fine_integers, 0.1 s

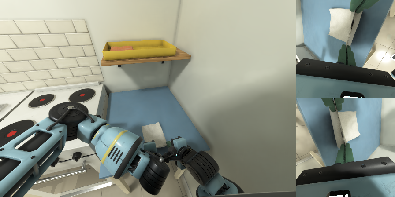R 386 -123 892, 68 26 -69, 68 14 72, 2. L 369 -24 892, 65 1 -76, -75 -13 -64, 2. Base. Head -3 40. Camera 155 -4 1400, 76 -4 -64, -5 -100 0
38610,-12267,89232,15733,20258,9425,216,36857,-2396,89210,-19459,16960,-7117,222,0,0,0,-481,7003

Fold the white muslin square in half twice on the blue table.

40865,-11840,90358,16163,20641,9005,0,39168,-2051,90289,-20079,17380,-6477,0,-10,1,-1,-475,6999
